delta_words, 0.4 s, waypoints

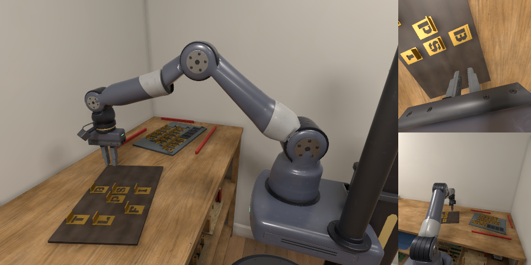R -306 394 668, 0 100 0, -99 0 10, 17. Base. Camera 468, 0 39 92, 100 -1 0

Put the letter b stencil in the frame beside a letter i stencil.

R left 39 down 13 near 67 ccw 4 B500500500
